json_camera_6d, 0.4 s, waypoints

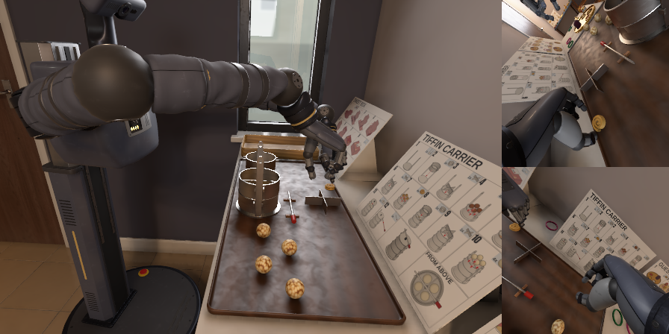R 163 16 634, -3 92 39, 100 1 6, 10, tips 15 29 125, 16 64 125, 6 43 75, -10 40 66, -21 39 60. L 283 29 964, 18 92 36, 4 -37 93, 30, tips 15 -16 124, 15 -77 125, 6 -44 74, -10 -40 66, -21 -39 60. Base. Camera 454, 3 -92 -39
{"right": {"position": [0.163, 0.016, 0.634], "rotation": [-0.050, -0.394, 0.918, 0.998, 0.011, 0.059], "gripper": 0.010, "thumb": [0.015, 0.029, 0.125], "index": [0.016, 0.064, 0.125], "middle": [0.006, 0.043, 0.075], "ring": [-0.010, 0.040, 0.066], "little": [-0.021, 0.039, 0.060]}, "left": {"position": [0.283, 0.029, 0.964], "rotation": [-0.983, 0.150, 0.102, 0.040, -0.370, 0.928], "gripper": 0.030, "thumb": [0.015, -0.016, 0.124], "index": [0.015, -0.077, 0.125], "middle": [0.006, -0.044, 0.074], "ring": [-0.010, -0.040, 0.066], "little": [-0.021, -0.039, 0.060]}, "base": [0.000, 0.000, 0.000]}

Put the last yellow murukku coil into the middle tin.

{"right": {"position": [0.163, 0.016, 0.634], "rotation": [-0.048, -0.394, 0.918, 0.998, 0.011, 0.058], "gripper": 0.010, "thumb": [0.015, 0.029, 0.124], "index": [0.015, 0.064, 0.125], "middle": [0.006, 0.043, 0.075], "ring": [-0.010, 0.040, 0.067], "little": [-0.021, 0.039, 0.059]}, "left": {"position": [0.282, 0.063, 0.979], "rotation": [-0.983, 0.150, 0.102, 0.039, -0.371, 0.928], "gripper": 0.029, "thumb": [0.014, -0.016, 0.124], "index": [0.015, -0.077, 0.125], "middle": [0.006, -0.044, 0.074], "ring": [-0.010, -0.040, 0.066], "little": [-0.021, -0.039, 0.059]}, "base": [0.000, 0.000, -0.001]}
